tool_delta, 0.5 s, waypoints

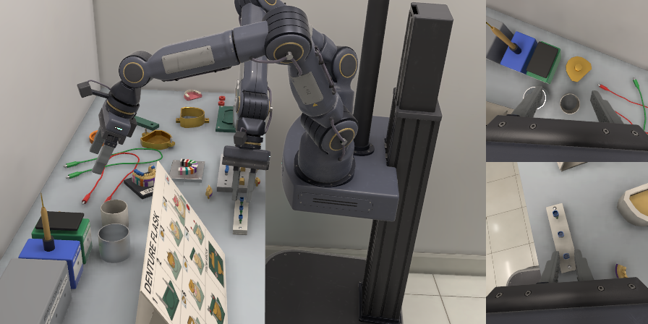R 24 842 1292, -9 88 -46, -98 0 20, 24. L -298 681 1185, -44 89 -11, -26 0 97, 81. Camera 1640, 2 50 87, 100 -3 0

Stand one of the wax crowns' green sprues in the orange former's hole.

R500499501500500500483 L500500500
